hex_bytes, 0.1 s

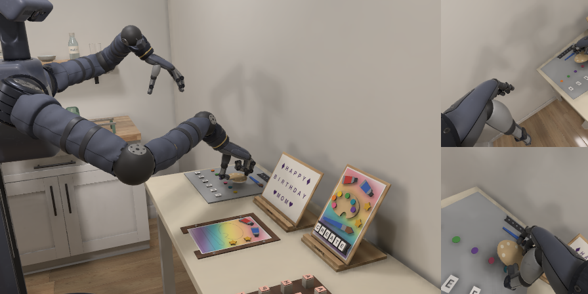R 37 463 1177, 1 100 0, 94 -1 35, 33, tips 16 14 109, 16 79 109, 6 45 63, -10 43 57, -22 42 52. L -208 215 1455, 0 100 0, -95 0 -30, 96, tips 15 12 123, 21 -106 124, 4 -106 125, -13 -107 122, -28 -104 102. Camera 495, -1 29 96, 100 4 0

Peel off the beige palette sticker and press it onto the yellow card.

70D7737FF800800800D0D800800800800800800800800800800800800800800800800800800800800800000800800800800800800800800800800800800800800800
